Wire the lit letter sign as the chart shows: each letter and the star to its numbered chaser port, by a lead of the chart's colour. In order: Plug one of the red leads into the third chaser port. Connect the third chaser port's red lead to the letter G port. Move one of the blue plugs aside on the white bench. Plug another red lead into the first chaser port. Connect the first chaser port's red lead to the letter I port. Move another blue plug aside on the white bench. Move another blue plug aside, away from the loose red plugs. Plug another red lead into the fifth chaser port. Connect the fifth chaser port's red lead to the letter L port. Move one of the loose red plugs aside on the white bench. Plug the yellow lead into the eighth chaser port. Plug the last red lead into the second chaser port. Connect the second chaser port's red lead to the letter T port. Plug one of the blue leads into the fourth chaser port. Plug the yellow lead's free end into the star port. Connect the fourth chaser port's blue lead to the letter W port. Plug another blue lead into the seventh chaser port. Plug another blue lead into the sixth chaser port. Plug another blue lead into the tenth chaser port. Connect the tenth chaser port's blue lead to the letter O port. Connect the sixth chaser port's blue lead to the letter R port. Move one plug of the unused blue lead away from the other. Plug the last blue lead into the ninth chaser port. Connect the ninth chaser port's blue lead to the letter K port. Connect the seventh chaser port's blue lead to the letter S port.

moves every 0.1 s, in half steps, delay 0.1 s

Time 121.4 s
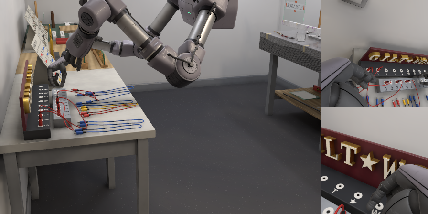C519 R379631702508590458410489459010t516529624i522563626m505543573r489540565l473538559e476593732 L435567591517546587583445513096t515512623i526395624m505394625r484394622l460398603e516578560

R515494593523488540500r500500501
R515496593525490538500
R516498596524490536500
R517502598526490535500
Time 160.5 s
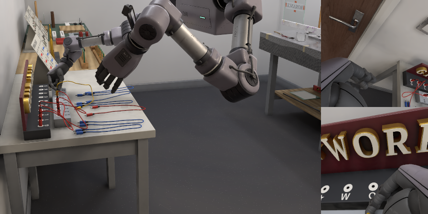C519 R374641715521573435403522493000t514538623i521551624m505544568r489540560l473538555e464575734 L467567532491546588576445536096t515512623i526395624m505394625r484394622l460398603e555578525

R515528499t502514495m500500497l500501498
R515528499t502515495i499489496m500500497r500501498l500501498
R516528498i499490496m500501498r500501498l500501498
hold
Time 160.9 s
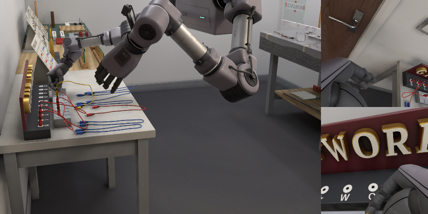C519 R373641715521573435403522493000t515536624i521551624m505544564r488542557l473539552e463575734 L467567532491546588576445536096t515512623i526395624m505394625r484394622l460398603e555578525

Rt501514496i499492496m500501499r500501499l500501499
R513518500t501512496i499494497m500500501r500500501l500500501
R504506500t501504499i500502500m500499505r500499505l500499504
R499494509503498501500t500495500i501510501m500499509r500498508l500499504
R495484521504494505500t500492501i501512502m500501507r500500507l500499505
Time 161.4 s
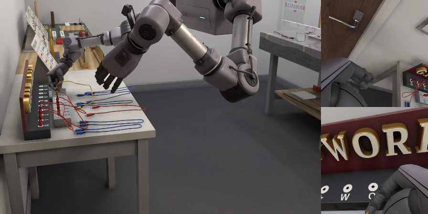C519 R373641715521573435403522493000t515537624i521552624m505544564r488542556l472539552e463575734 L467567532491546588576445536096t515512623i526395624m505394625r484394622l460398603e555578525

R493470526507486512500t500491501i501511502m500500506r500499505l500499505
R491460522509476520500t500496501i500505501r500499503
R496456512512466527500t500499500i500501500
R500450504514458533500
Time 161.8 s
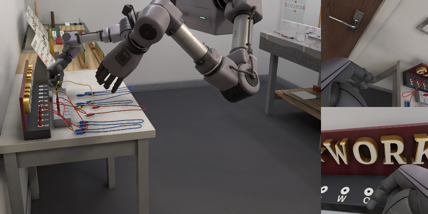C519 R372636719521577440402515484011t515528625i522565626m505544574r489540565l473538559e462572736 L467567532491546588576445536096t515512623i526395624m505394625r484394622l460398603e554578525

R509454495516456537500i500499500
R520458480516454539500
R537472461514458538500
R549484442514460538500
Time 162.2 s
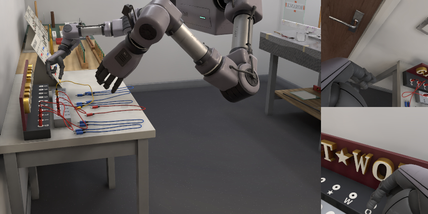C519 R373628719517587454409496459010t515529624i522564626m505544574r489540566l473538559e465568743 L467567532491546588576445536096t515512623i526395624m505394625r484394622l460398603e554578525

R563496428511462534500
R567506422507466530500
R571510421507468531500
R572510423508468533500
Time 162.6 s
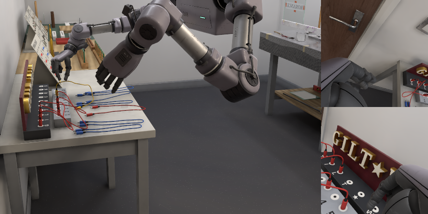C519 R385625705503594467430479432010t515529624i522564626m505544574r489540566l473538559e476564754 L467567532491546588576445536096t515512623i526395624m505394625r484394622l460398603e555578525

R572506429509466535500
R570504436507464538500
R568502443509462541500
R568502447508462544500
